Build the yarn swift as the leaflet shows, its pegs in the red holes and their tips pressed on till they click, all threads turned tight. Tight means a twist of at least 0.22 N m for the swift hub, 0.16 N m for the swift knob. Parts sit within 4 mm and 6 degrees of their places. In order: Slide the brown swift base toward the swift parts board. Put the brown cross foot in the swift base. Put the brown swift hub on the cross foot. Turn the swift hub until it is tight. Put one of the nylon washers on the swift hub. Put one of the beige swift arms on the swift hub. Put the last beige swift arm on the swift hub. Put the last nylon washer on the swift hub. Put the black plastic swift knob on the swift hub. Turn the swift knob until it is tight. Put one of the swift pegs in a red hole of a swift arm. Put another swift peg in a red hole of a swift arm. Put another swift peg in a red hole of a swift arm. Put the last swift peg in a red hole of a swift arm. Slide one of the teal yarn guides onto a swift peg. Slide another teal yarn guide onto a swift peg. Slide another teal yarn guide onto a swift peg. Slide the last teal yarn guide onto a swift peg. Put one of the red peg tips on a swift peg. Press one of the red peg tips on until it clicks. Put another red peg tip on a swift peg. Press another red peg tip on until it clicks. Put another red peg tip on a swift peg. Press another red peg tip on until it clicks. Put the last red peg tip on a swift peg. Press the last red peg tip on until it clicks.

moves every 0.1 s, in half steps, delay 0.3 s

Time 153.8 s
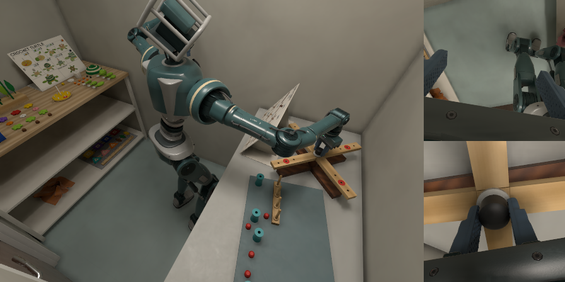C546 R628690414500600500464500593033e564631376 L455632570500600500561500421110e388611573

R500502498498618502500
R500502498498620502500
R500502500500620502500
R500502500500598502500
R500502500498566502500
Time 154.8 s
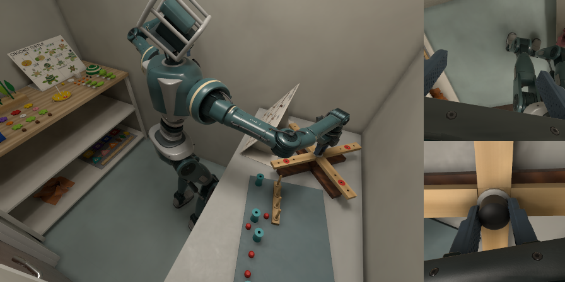C546 R628690414500600501591500542033e564632376 L455632570500600500561500421110e388611573

R500502500498592502500
R500502500500612502500
R500502500500618502500
R500502500501620504500
R500502500501620504500e502496502
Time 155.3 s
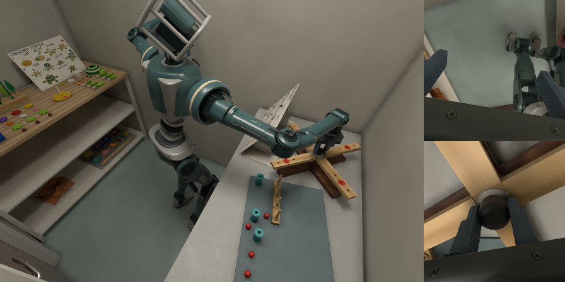C546 R628690414500600500599500488033e564632376 L455632570500600500561500421110e388611573

R500500500501620504500
R500500500500620502500
R500500500500620502500
R500500500500620502500
R500500500500620502500
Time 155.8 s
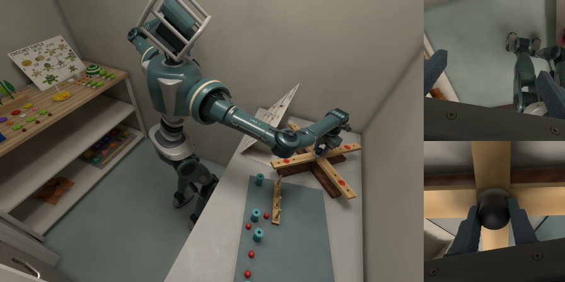C546 R628690414500600500533500406033e564632375 L455632570500600500561500421110e388611573

R500500500500620502500
R500500500500620502500
R500500500500620502500
R500500500500618502500
R500500500500618502500
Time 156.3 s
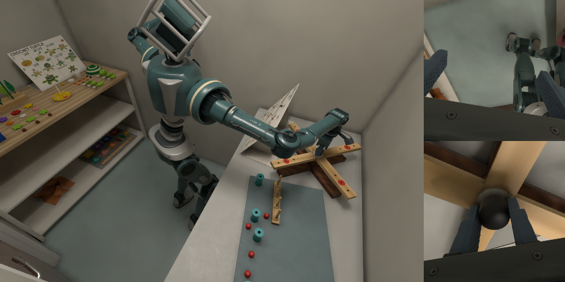C546 R628690414500600500429500429033e564633376 L455632570500600500561500421110e388611573

R500500500501620504500
R500500500501620504500
R500500498500588502500
R500500498500540502500
hold
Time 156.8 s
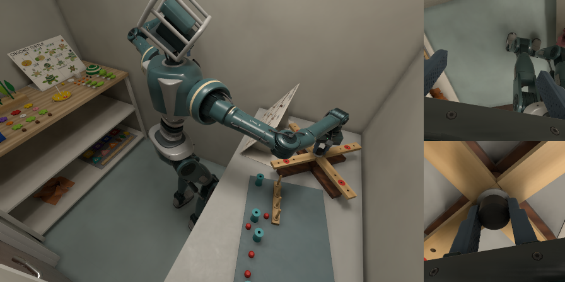C546 R628690415500600500405500532033e564634376 L455632570500600500561500421110e388611573

hold
R500500500500500502510
R500500500500500502507
hold
hold
